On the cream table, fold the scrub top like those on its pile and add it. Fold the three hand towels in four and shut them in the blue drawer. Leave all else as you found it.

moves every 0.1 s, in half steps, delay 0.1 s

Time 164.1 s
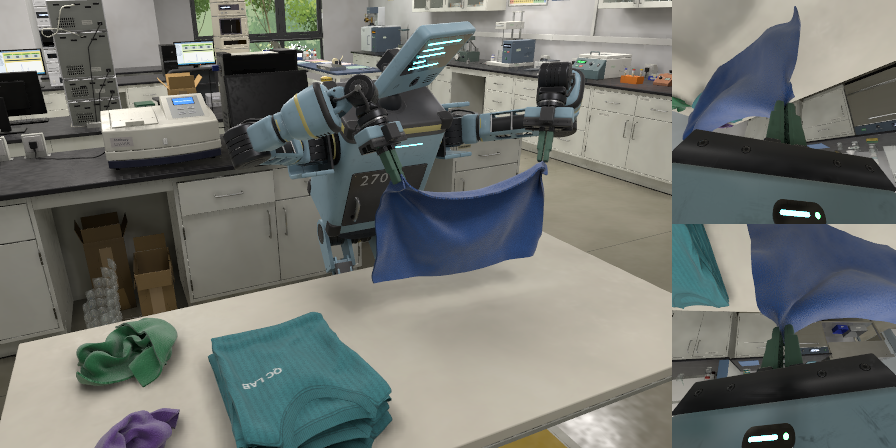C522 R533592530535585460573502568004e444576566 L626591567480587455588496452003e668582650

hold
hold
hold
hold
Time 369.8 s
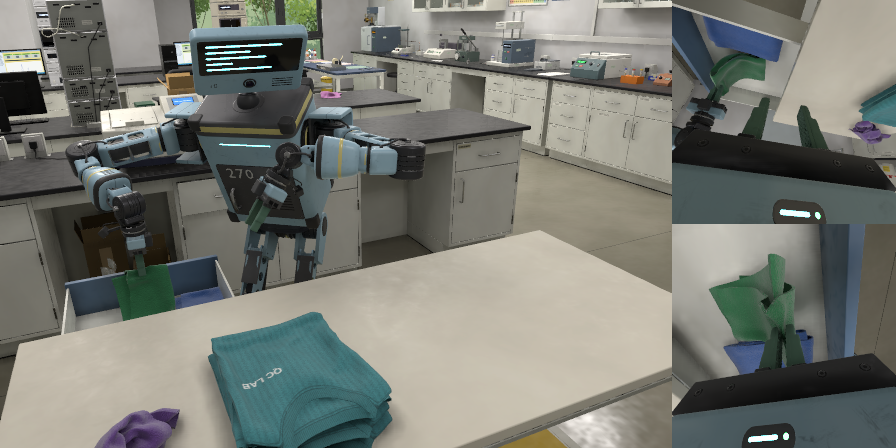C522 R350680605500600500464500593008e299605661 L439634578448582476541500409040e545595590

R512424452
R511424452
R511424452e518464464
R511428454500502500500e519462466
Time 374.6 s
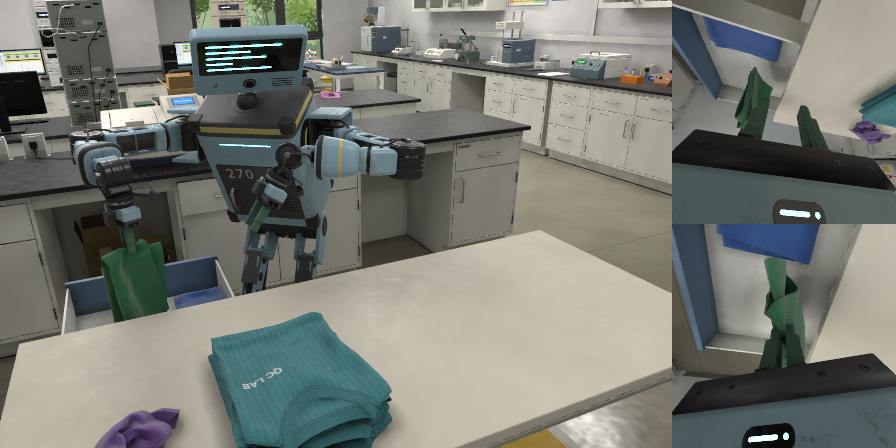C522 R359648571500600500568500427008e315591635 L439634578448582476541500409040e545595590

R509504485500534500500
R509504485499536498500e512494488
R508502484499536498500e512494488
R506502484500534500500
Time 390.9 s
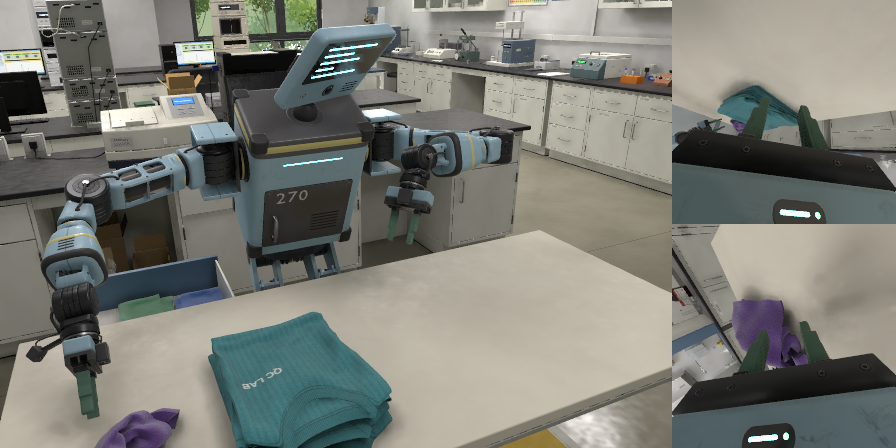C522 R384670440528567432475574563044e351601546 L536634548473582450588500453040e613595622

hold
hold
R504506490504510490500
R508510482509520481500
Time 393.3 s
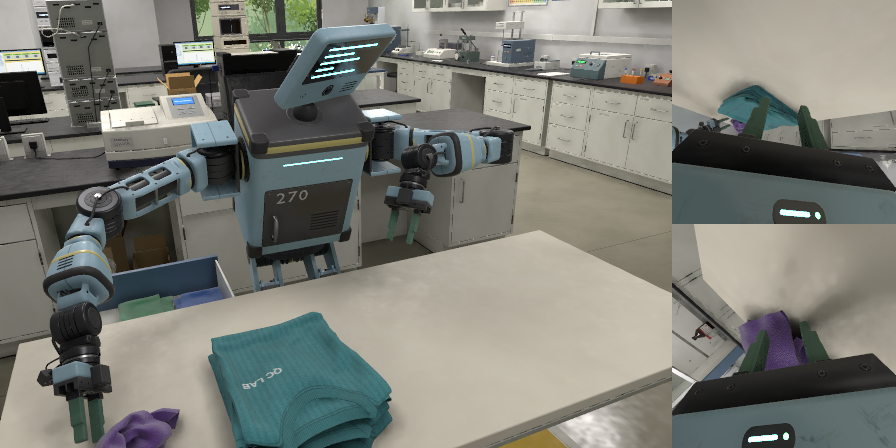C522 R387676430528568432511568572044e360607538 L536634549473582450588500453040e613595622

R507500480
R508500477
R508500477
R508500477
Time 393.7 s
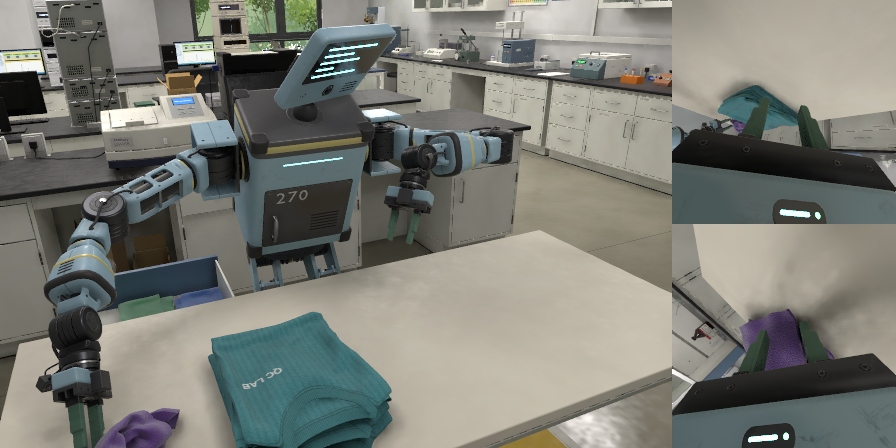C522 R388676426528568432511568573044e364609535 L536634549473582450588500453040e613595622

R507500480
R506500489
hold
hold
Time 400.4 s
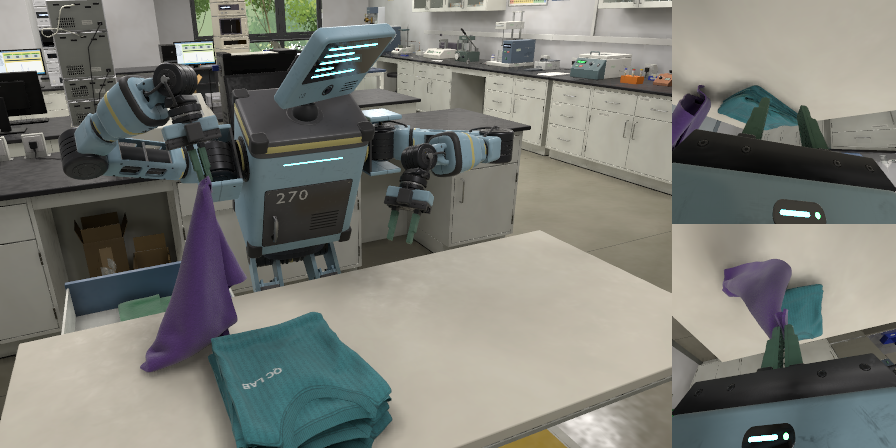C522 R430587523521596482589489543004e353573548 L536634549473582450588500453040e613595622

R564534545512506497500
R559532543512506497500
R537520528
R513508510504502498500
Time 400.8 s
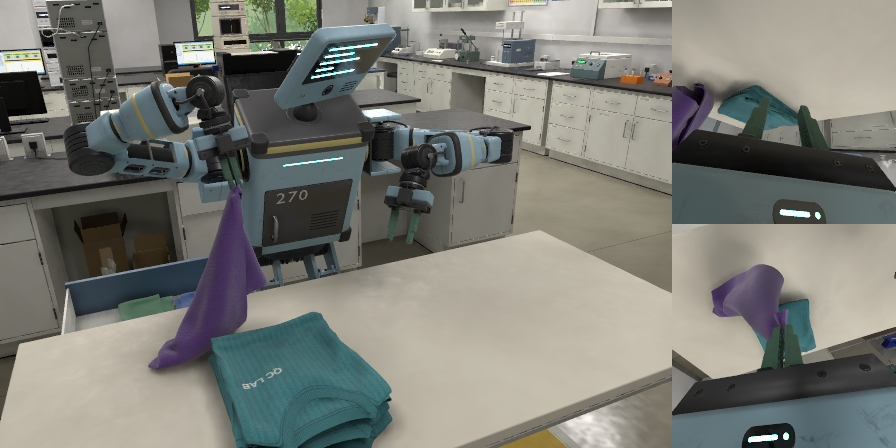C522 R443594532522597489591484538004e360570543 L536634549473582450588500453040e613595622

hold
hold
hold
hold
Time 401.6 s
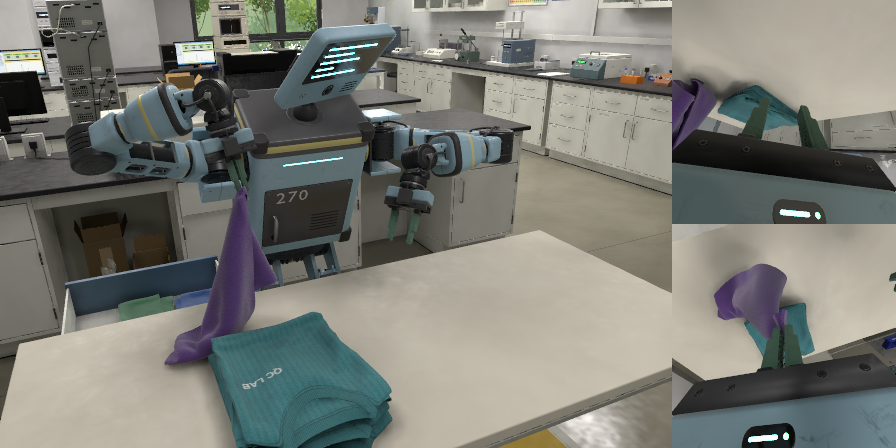C522 R445595534522597490591483537004e360570542 L536634549473582450588500453040e613595622

hold
hold
hold
hold
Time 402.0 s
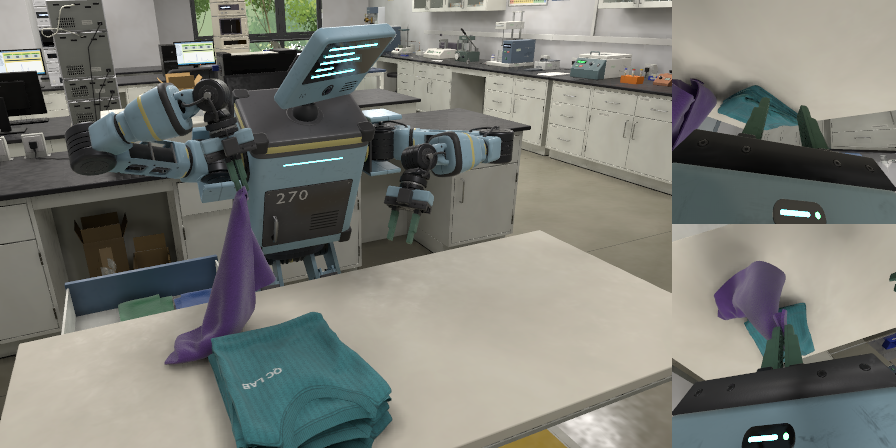C522 R445595534522597490591483537004e360570542 L536634549473582450588500453040e613595622

hold
hold
hold
hold
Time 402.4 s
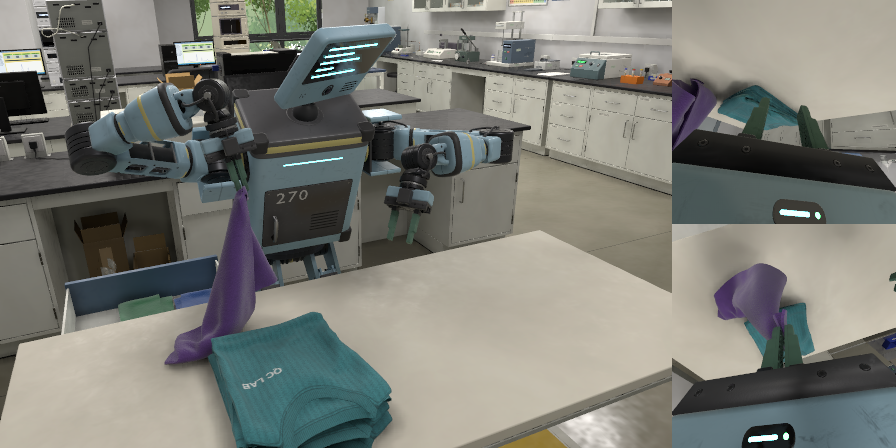C522 R445595534522597490591483537004e360570542 L536634549473582450588500453040e613595622

hold
hold
hold
hold
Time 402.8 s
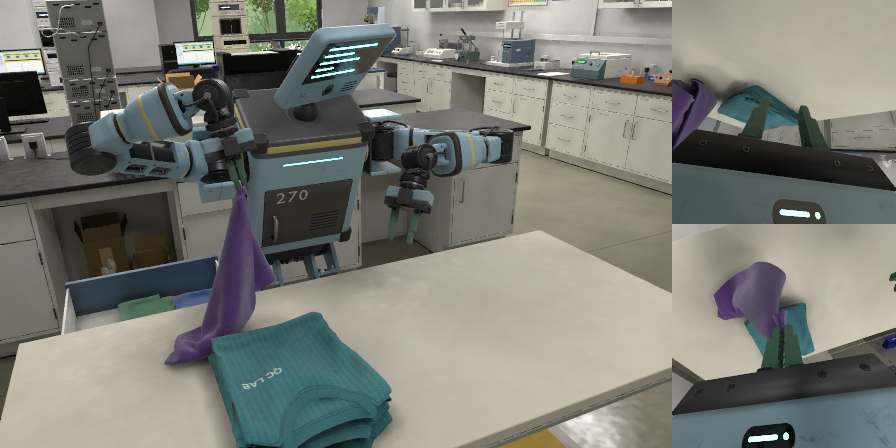C522 R445595534522597490591483537004e360570542 L536634549473582450588500453040e613595622

hold
hold
hold
R508466499489498494500 L496500495496512506520
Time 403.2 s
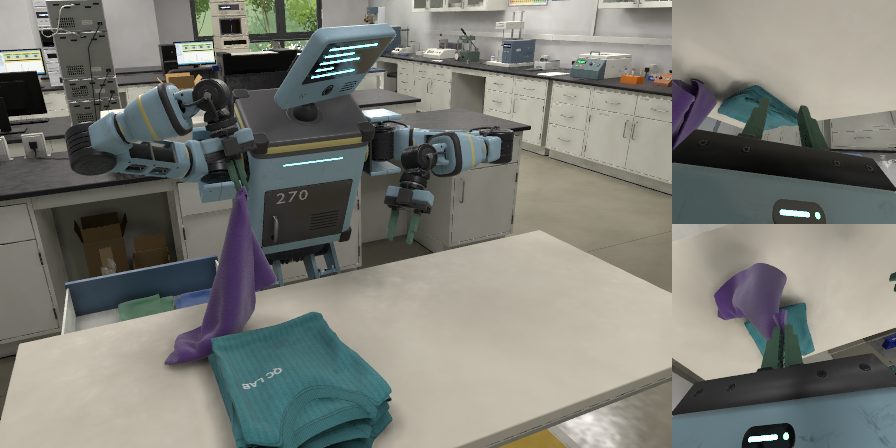C522 R445595534522597490591483537004e360570542 L536634549473582450588500453040e613595622

R516434496480498489500 L491500493490524513500
R518422497475498487500e513478499 L491500493488528514500
R518424497475496487500 L491500493488528514500
R517422493475496487500e517484493 L491500493489526515500
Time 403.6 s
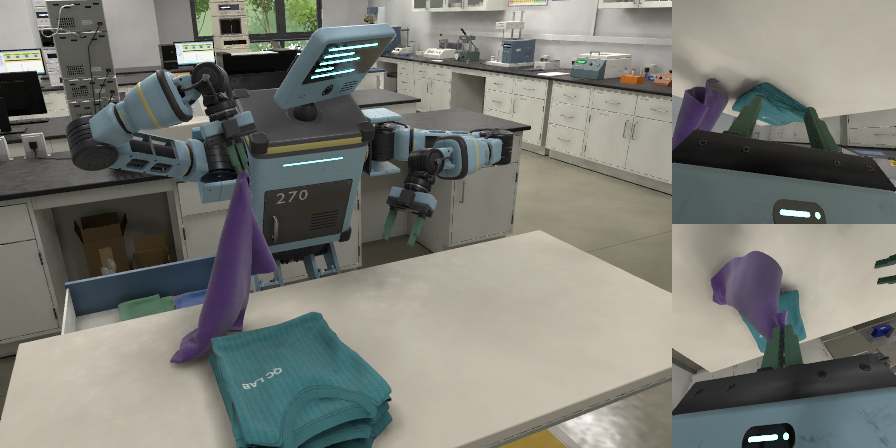C522 R448584533528594479590482541004e362566542 L535634547461577450580502441060e614597626

R517422493475496487500 L491500493489526515500
R517422495475496487500 L491498493488528514500
R518422497475496487500 L491498493488528514500
R520422496478496488500 L488500492488524514500
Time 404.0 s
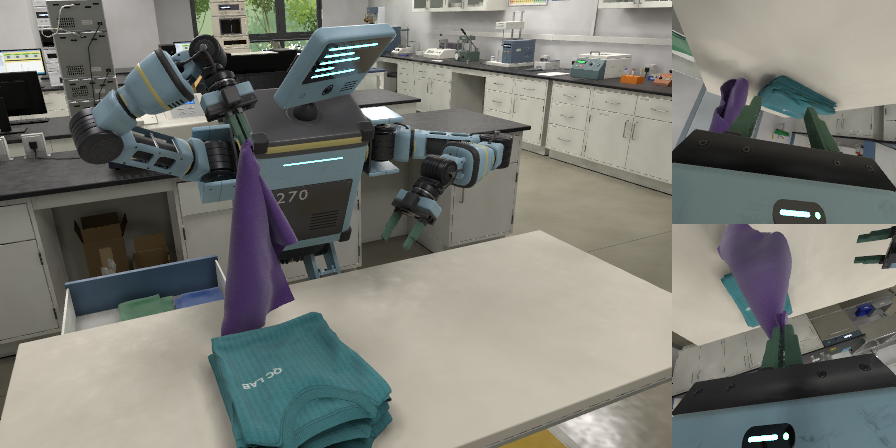C522 R451567532538585463586482547004e366562542 L533634546443568454566505425060e614600629

R521422493478496488500 L483500490488522514500
R521422493479496487500e529480492 L481500491489522511500
R521422493480496489500 L481500491491524510500
R521422493478496489500 L483500490492524512500
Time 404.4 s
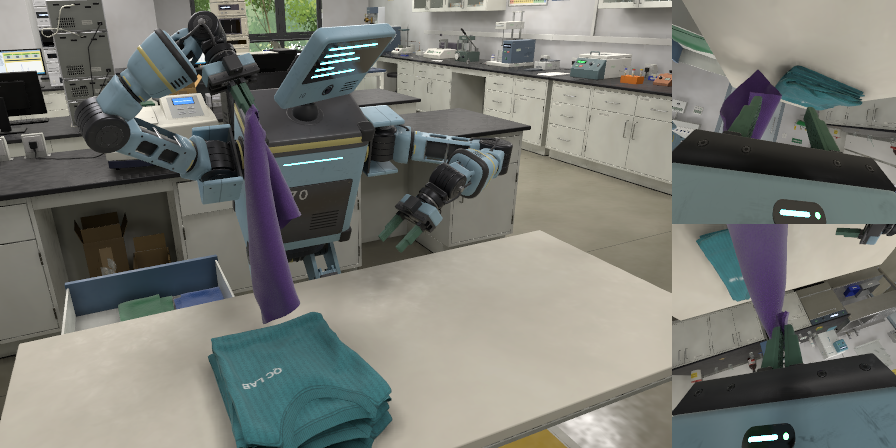C522 R456550531546574451584482552004e371556541 L529634544429559461551504414060e613605628

R521420493478496489500 L484500492490522513500
R522422495480496489500 L482500492489522511500
R520426496480496489500 L484500492491520510500
R512454497486498493500 L490500496494512507500
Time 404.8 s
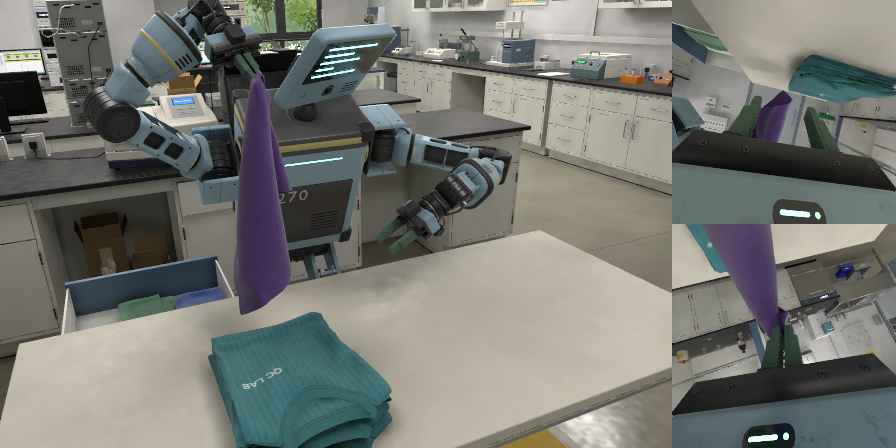C522 R460535529552564443581484556004e377550541 L526634542420551469537502407060e611611623

hold
R500498500
L500500500500500500500
Le502492499
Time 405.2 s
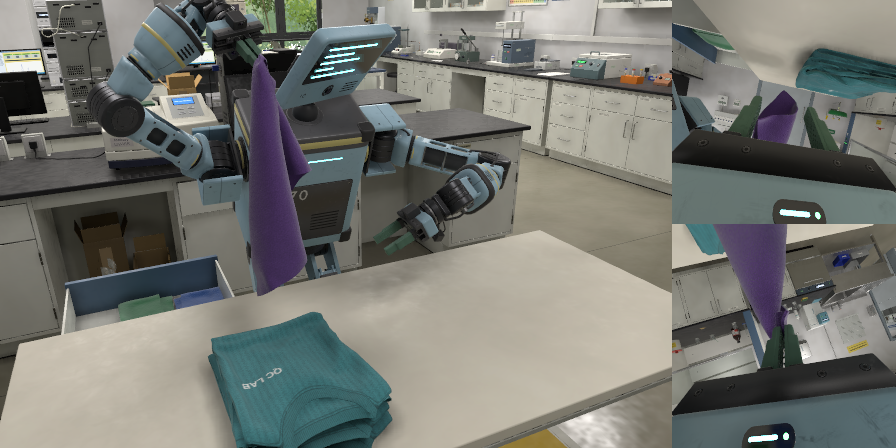C522 R462527529555557439580485558004e379548542 L524634542416547474530500405060e610613622

hold
hold
hold
hold
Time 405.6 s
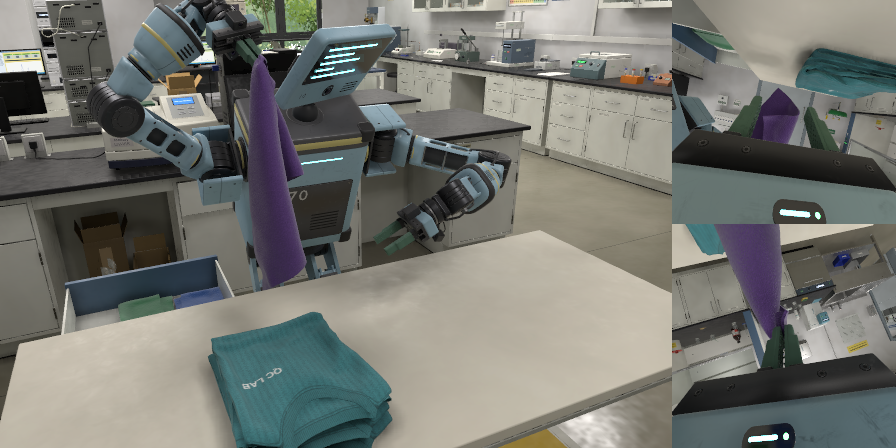C522 R462527528555557439580485558004e379548542 L524634541416547474530500405060e611612622

R500500500498498501500 L500500500
hold
hold
hold
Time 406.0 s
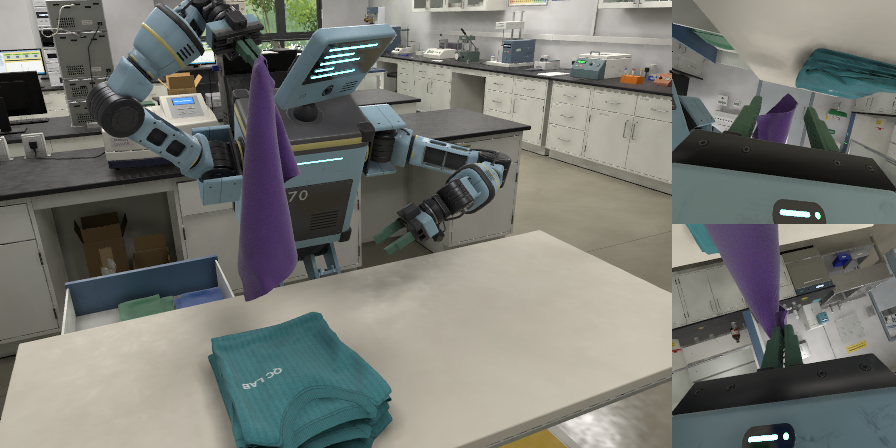C522 R462527528555557439580486559004e378548542 L524634542416547474530500405060e611612622

hold
hold
hold
hold
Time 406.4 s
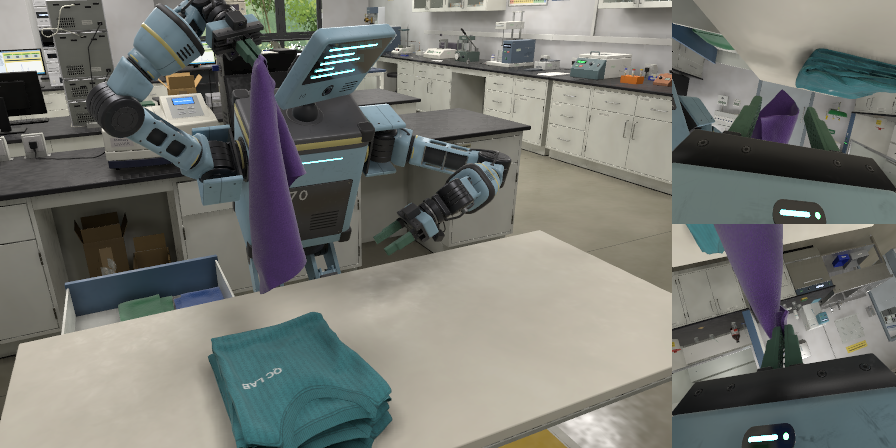C522 R462527528555557439580486559004e378548542 L524634542416547474530500405060e611612622

hold
hold
hold
hold
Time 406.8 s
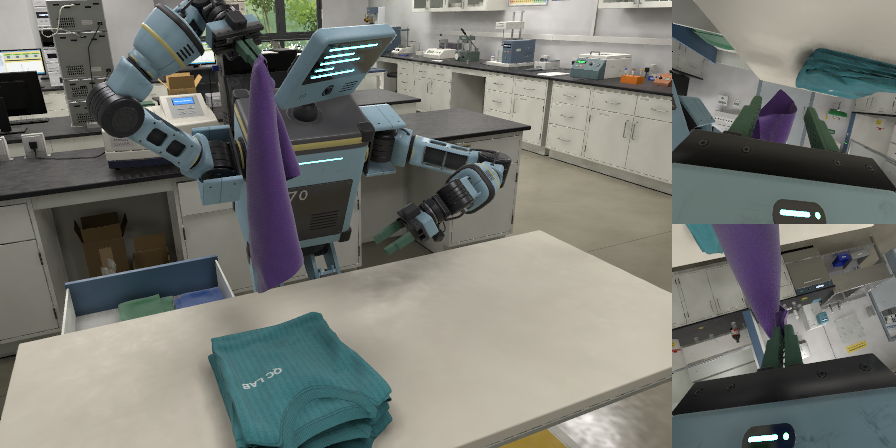C522 R462527528555557439580486559004e378548542 L524634542416547474530500404060e611612622

hold
hold
hold
hold
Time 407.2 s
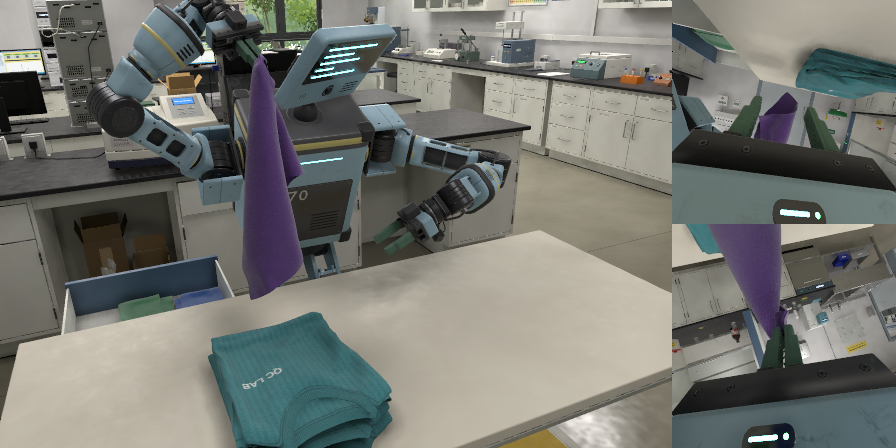C522 R462527528555557439580486559004e378548542 L524634542416547474530500404060e611612622

hold
hold
hold
hold
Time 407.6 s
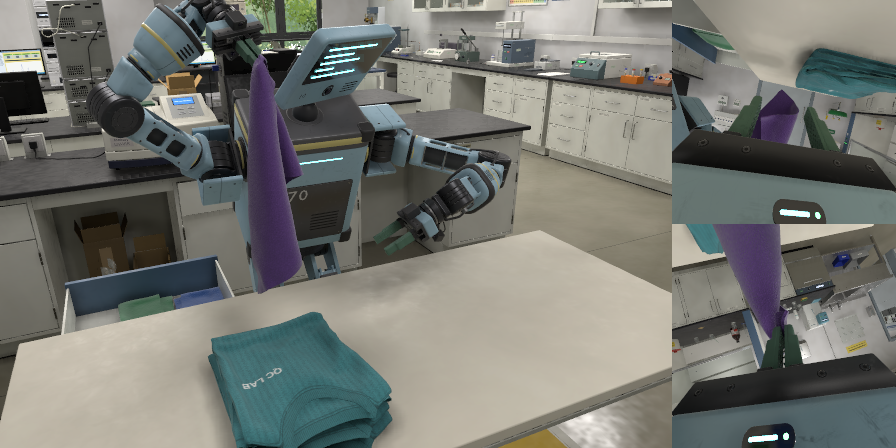C522 R462527528555557439580486559004e378548542 L524634542416547474530500404060e611612622

hold
hold
hold
hold
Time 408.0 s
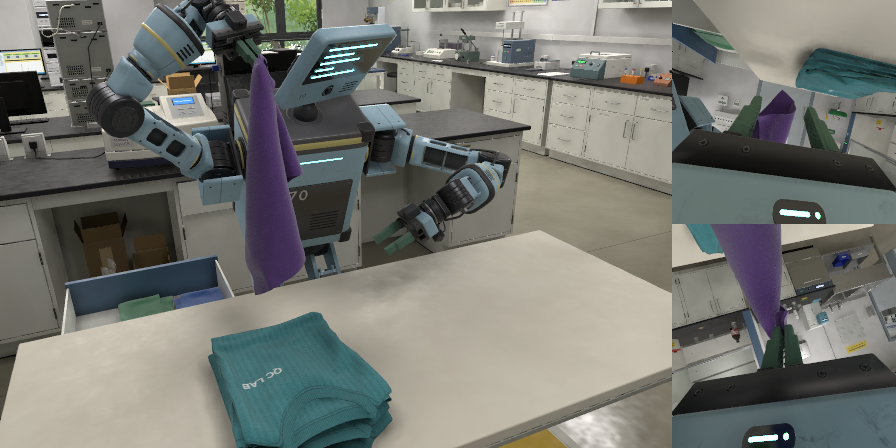C522 R462527528555557439580486559004e378548542 L524634542416547474530500404060e611612622

hold
hold
hold
hold
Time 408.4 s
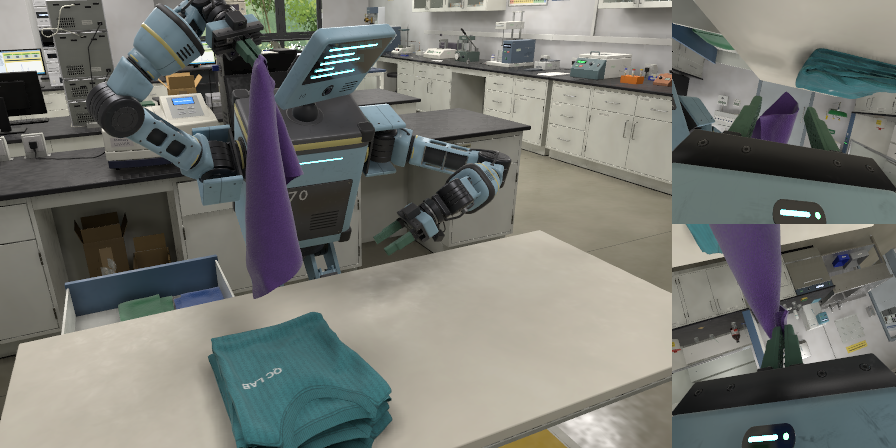C522 R462527528555557439580486559004e378548542 L524634542416547474530500405060e611612622

hold
hold
hold
hold
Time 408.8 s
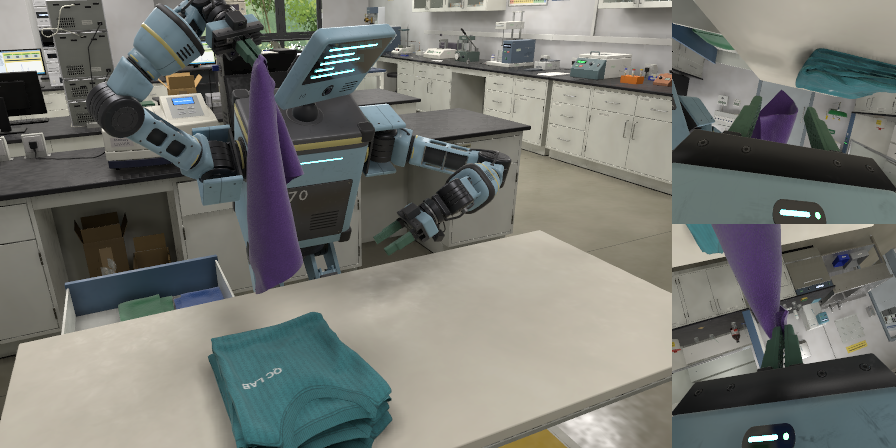C522 R462527528555557439580486559004e378548542 L524634542416547474530500405060e611612622

hold
hold
hold
hold
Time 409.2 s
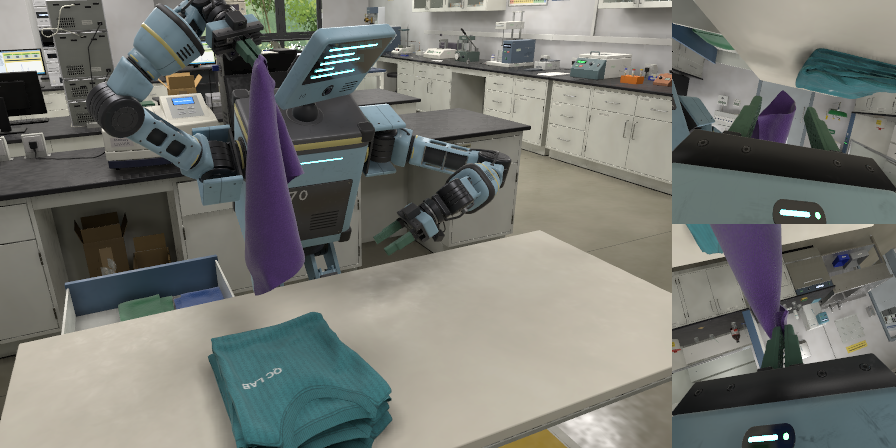C522 R462527528555557439580486559004e378548542 L524634542416547474530500405060e611612622

hold
hold
hold
hold
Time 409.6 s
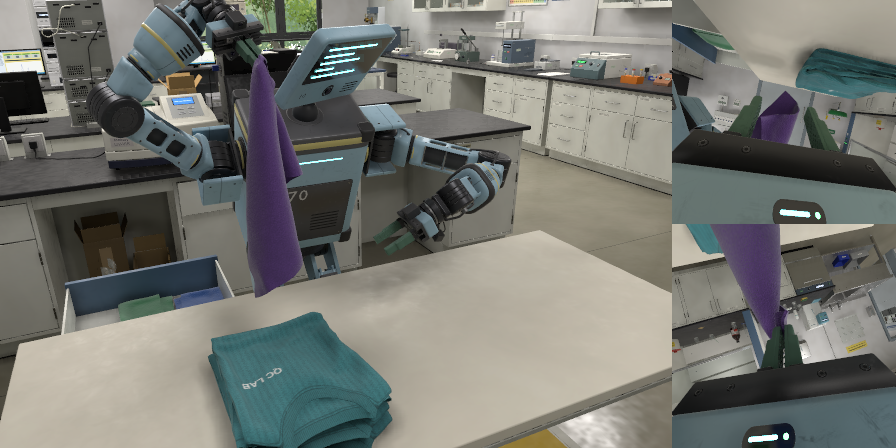C522 R462527528555557439580486559004e378548542 L524634542416547474530500405060e611612622

hold
hold
hold
hold
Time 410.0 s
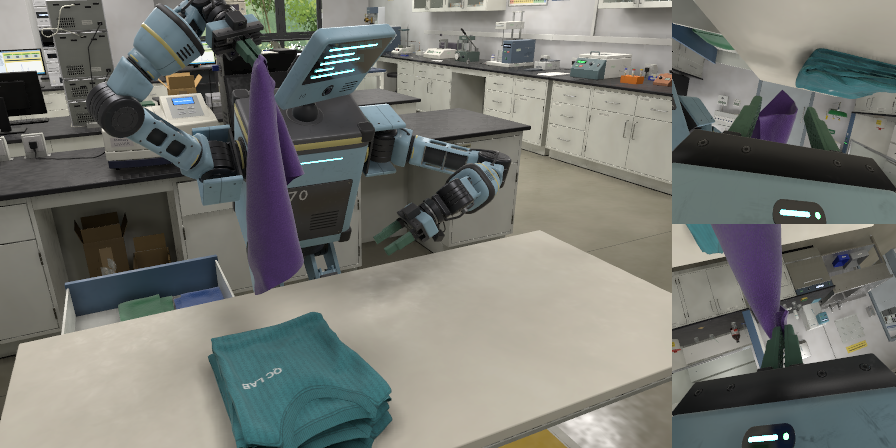C522 R462527528555557439580486559004e378548542 L524634542416547474530500405060e611612622

hold
hold
hold
hold
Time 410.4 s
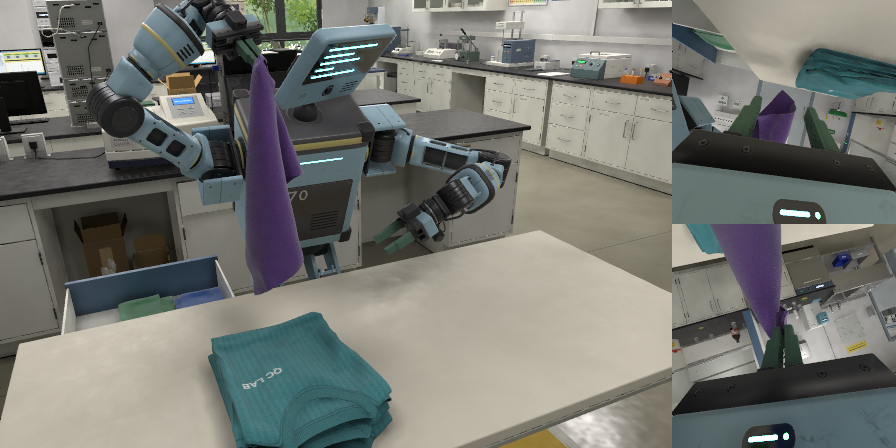C522 R462527528555557439580486559004e378548542 L524634542416547474530500404060e611612622

hold
hold
hold
hold
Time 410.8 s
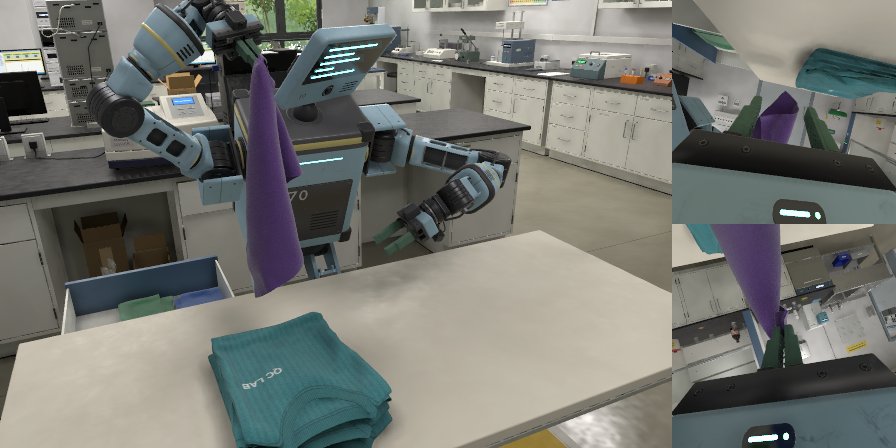C522 R462527528555557439580486559004e378548542 L524634542416547474530500404060e611612622

hold
hold
hold
hold
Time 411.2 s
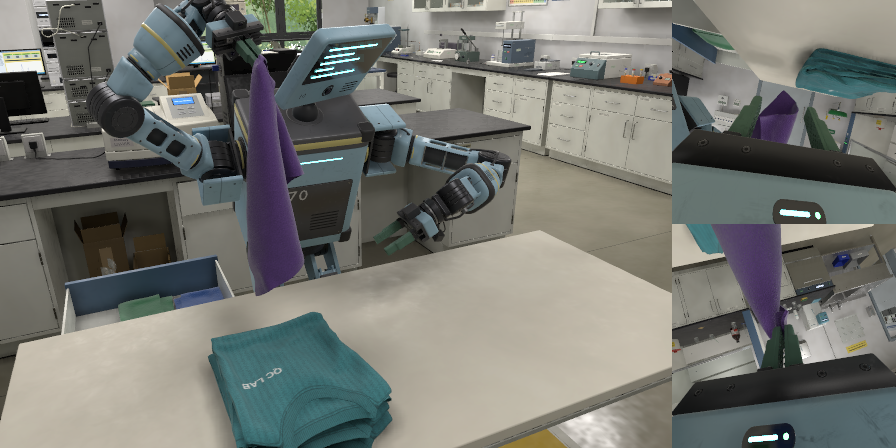C522 R462527528555557439580486559004e378548542 L524634542416547474530500405060e611612622

hold
hold
hold
hold
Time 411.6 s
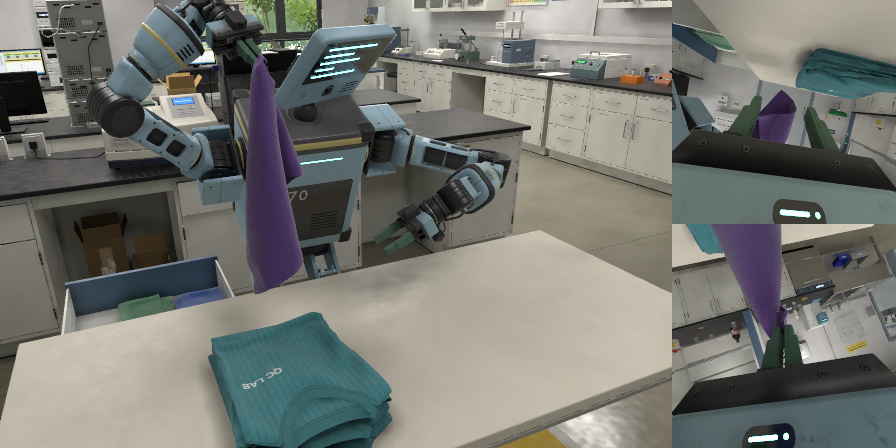C522 R462527528555557439580486559004e378548542 L524634542416547474530500405060e611612622

hold
hold
R505500487 L482490492498486501500
R513500473 L462480487498474501500
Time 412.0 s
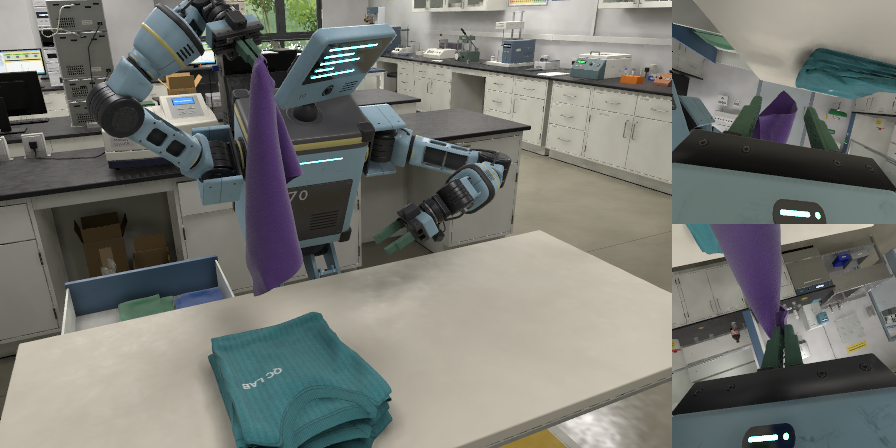C522 R462527528555557439580486559004e378548542 L524634542416547474530500405060e611612622

R515500468e507500495 L455474486497468503500
R513500469 L456474488497468503500
R512498471 L459476491497472503500
R511500474 L464480491497476503500e493494477
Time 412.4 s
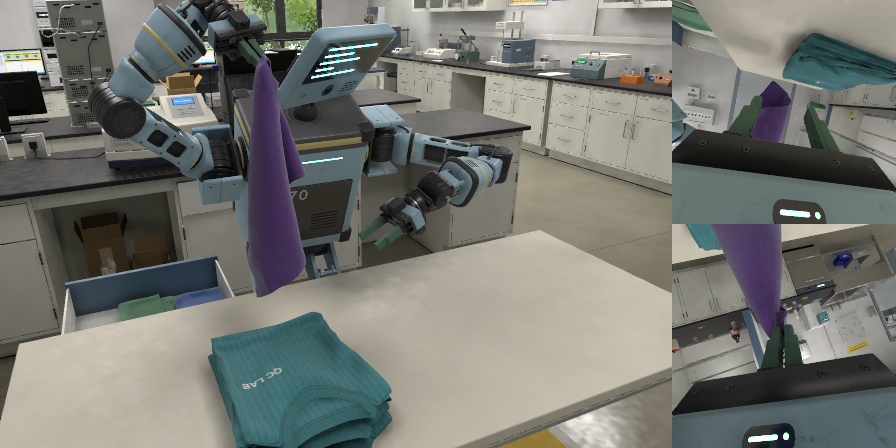C522 R465527522555557439580486559004e380549540 L515629539423545455550499413060e611606619

R511500474 L464480491497476503500e487522473
R513500473 L461478490497472503500e479544465
R512500471 L462476486497470503500e470556454
R509498475 L461474479495470504500
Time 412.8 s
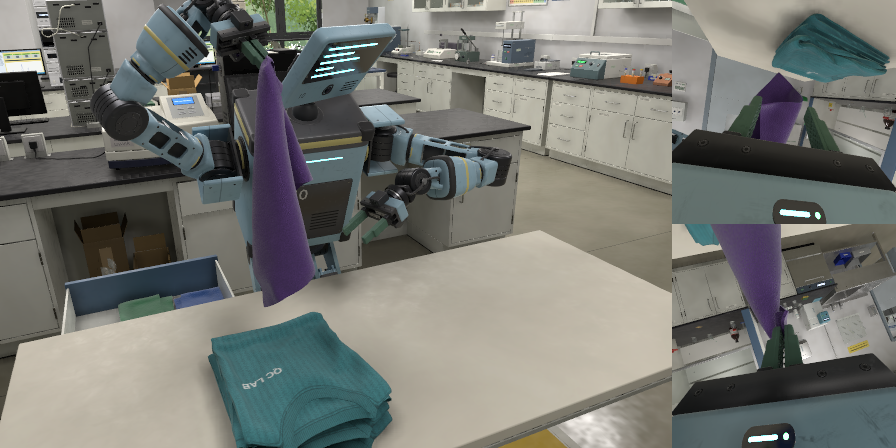C522 R467527516555557439580486559004e382549539 L507625537431542440565498424060e608609613

R508498477 L458476476495472504500
R509498481 L458476476497472503500
R509500481 L457478479497474503500
R509500479 L457478479497474503500
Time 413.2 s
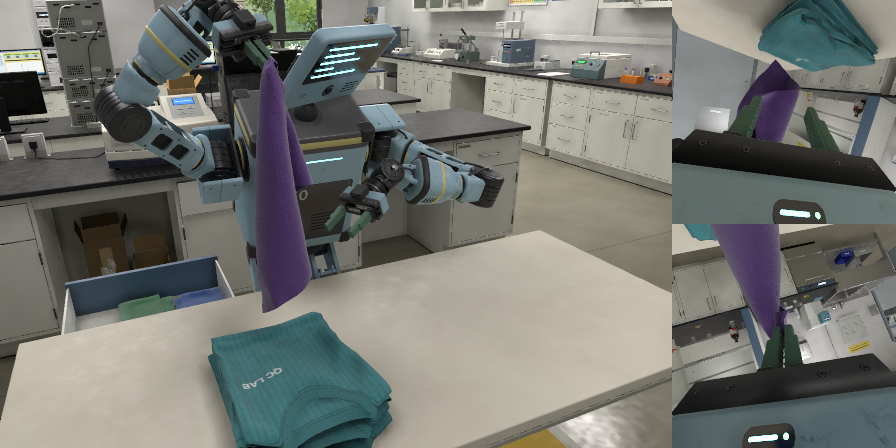C522 R469527511555557439580486559004e384550537 L498620532445538426580498440060e598619599

R509500479 L459478478497474503500
R509500479 L459478478497474503500e427504433
R508500482 L465482484497478503500
L480490493498488501500
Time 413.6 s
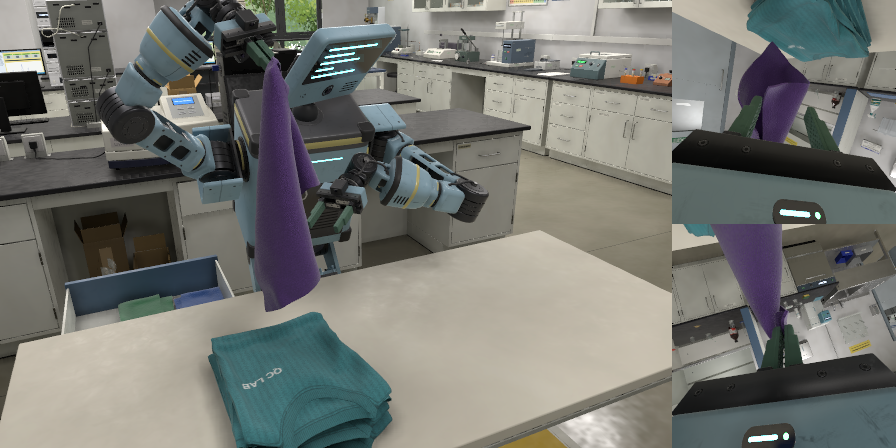C522 R471527506555557439580486559004e386550536 L489615528459535416590500456060e583623585

hold
hold
L500500500500500500500
hold
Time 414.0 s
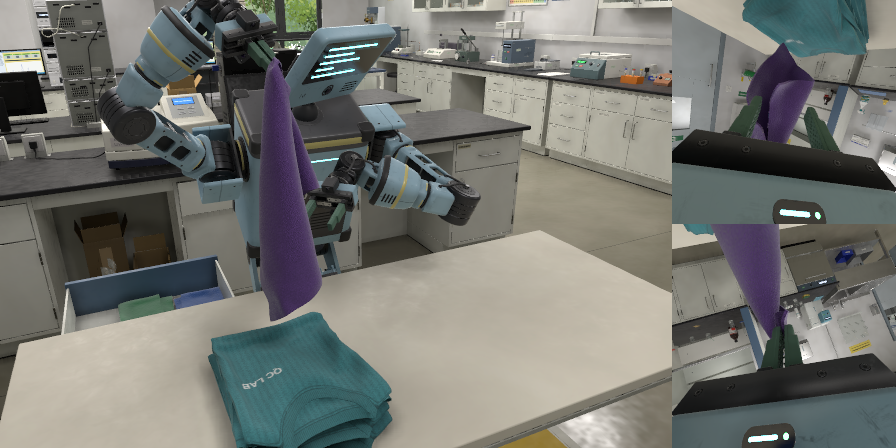C522 R472527505555557439580486559004e386550536 L486614527463534413592500461060e578623581

hold
hold
hold
hold
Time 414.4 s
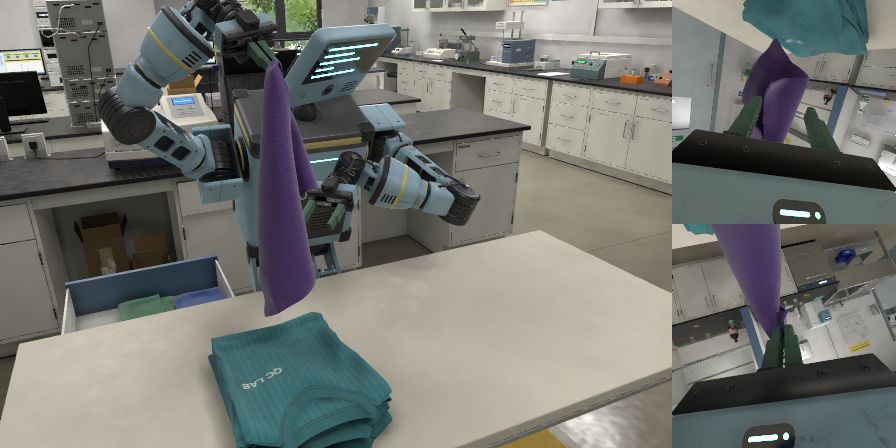C522 R471527505555557439580486559004e386550536 L486614527463534413592500461060e578623581

hold
hold
hold
hold
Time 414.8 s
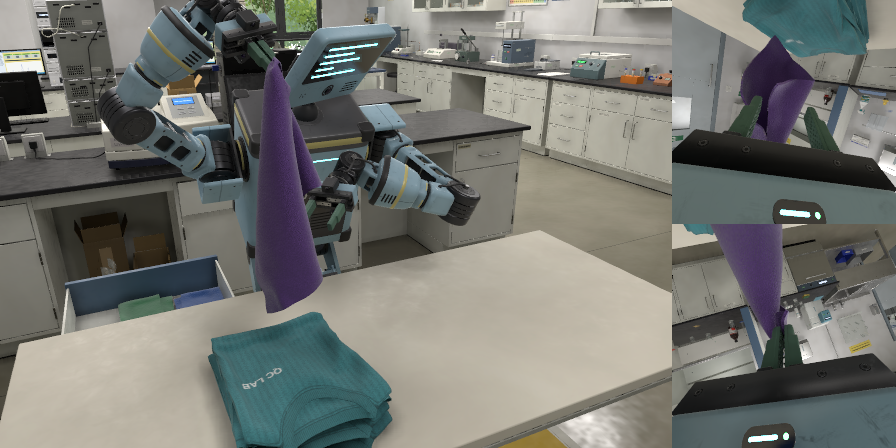C522 R471527505555557439580486559004e386550536 L486614527463534413592500461060e578623581

hold
hold
hold
hold
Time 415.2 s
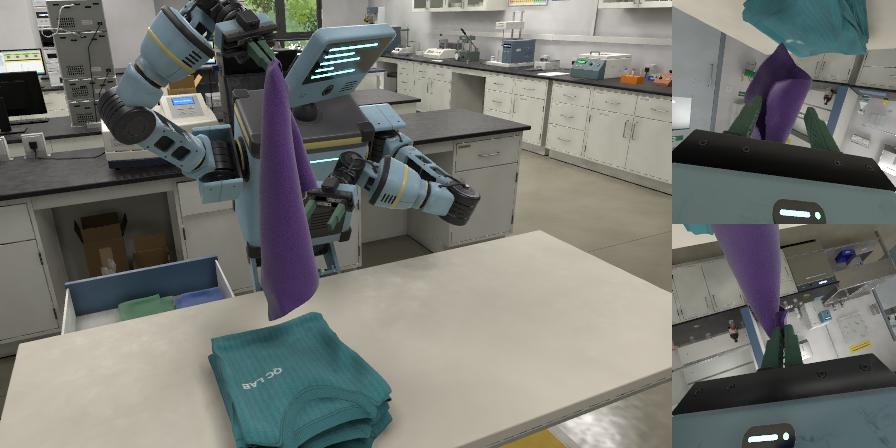C522 R471527505555557439580486559004e386550536 L486614527463534413592500461060e578623581

hold
hold
hold
hold
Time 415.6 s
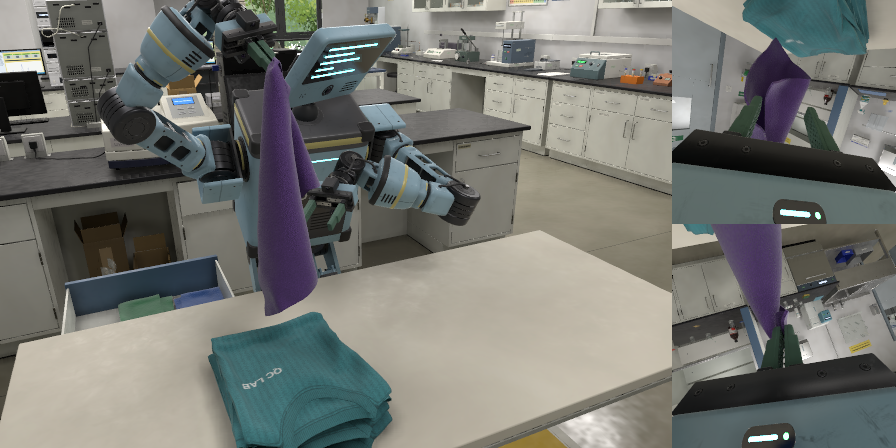C522 R472527505555557439580486559004e386550536 L486614527463534413592500461060e578623581

hold
hold
hold
hold
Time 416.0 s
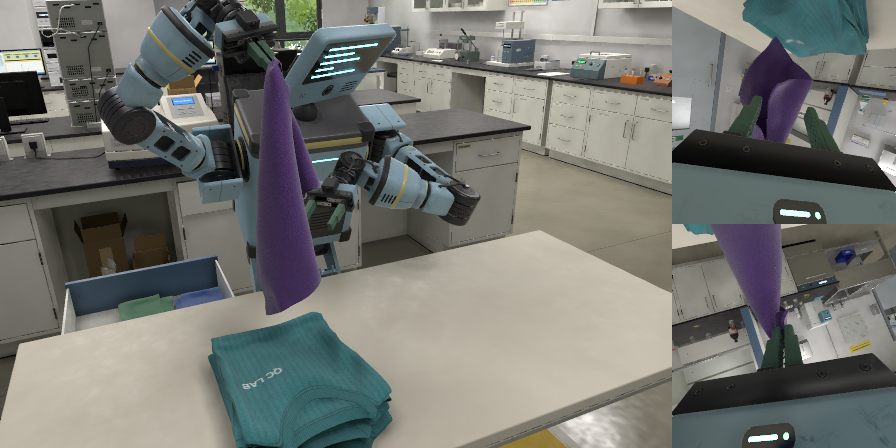C522 R472527505555557439580486559004e386550536 L486614527463534413592500461060e578623581

hold
hold
hold
hold
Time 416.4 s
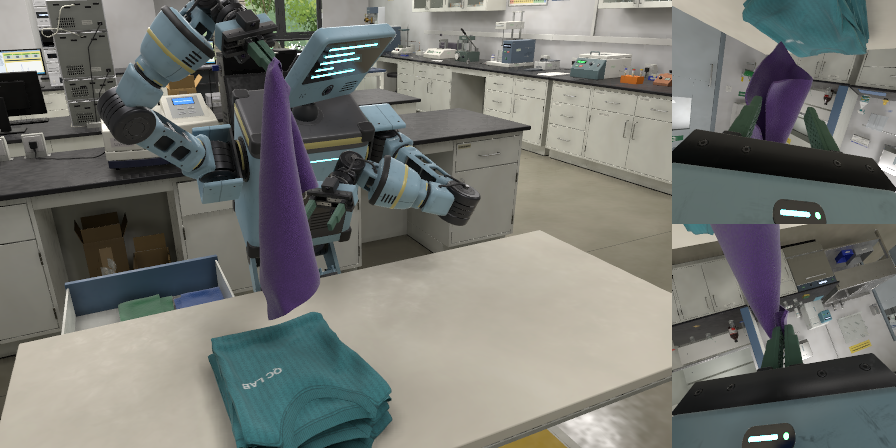C522 R472527505555557439580486559004e386550536 L486614527463534413592500461060e578623581

hold
hold
hold
hold
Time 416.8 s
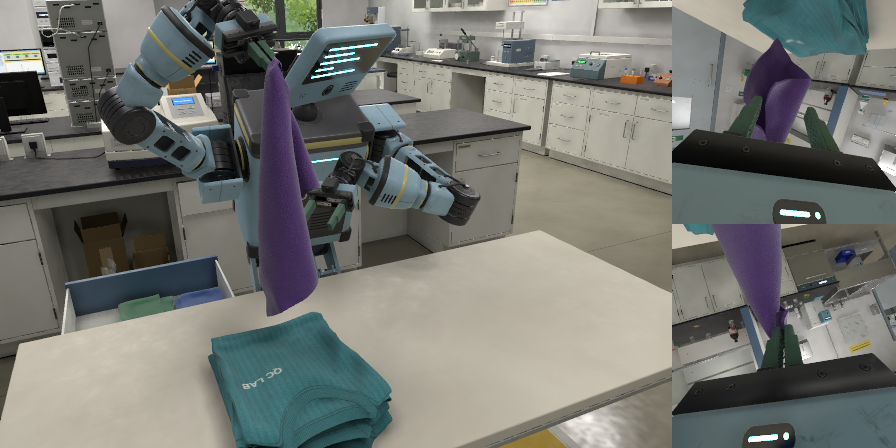C522 R472527505555557439580486559004e386550536 L486614527463534413592500461060e578623581

hold
hold
hold
hold
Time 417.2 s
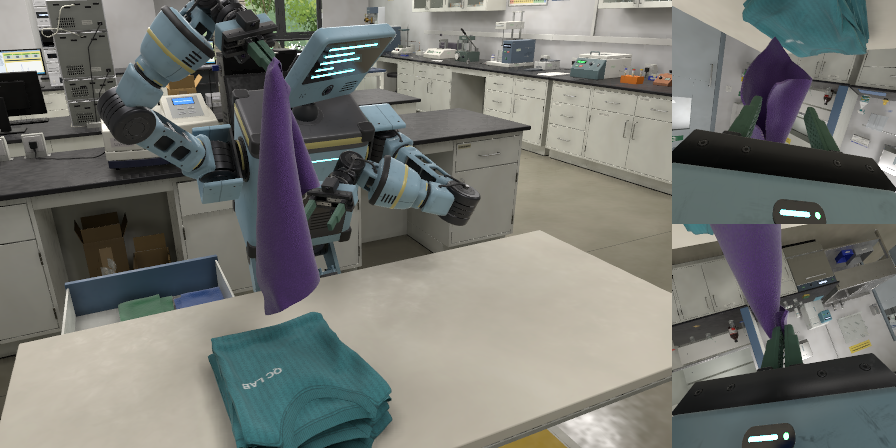C522 R472527505555557439580486559004e386550536 L486614527463534413592500461060e578623581

hold
hold
hold
hold
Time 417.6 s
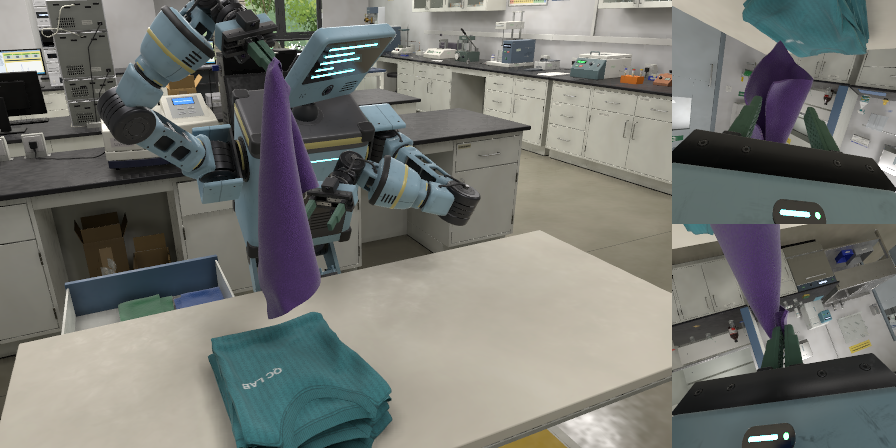C522 R472527505555557439580486559004e386550536 L486614527463534413592500461060e578623581

hold
hold
hold
hold
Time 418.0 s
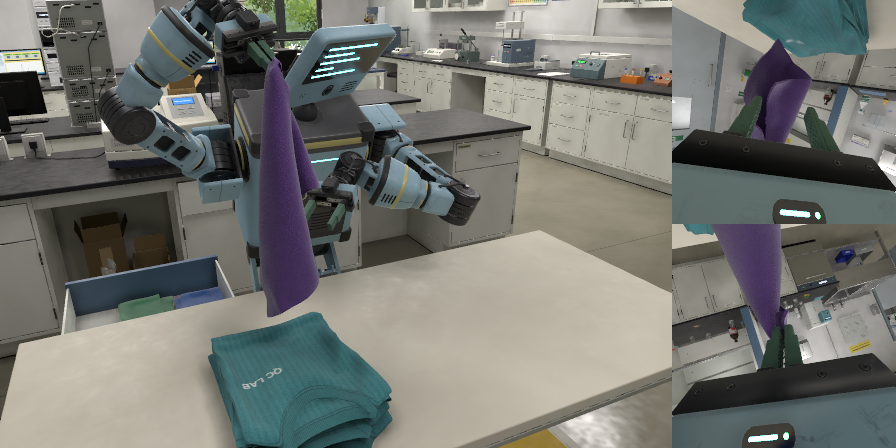C522 R472527505555557439580486559004e386550536 L486614527463534413592500461060e578623581

L498500496500498500492
L487504484500494500500
L474508469500490500500
L469510461500488500500
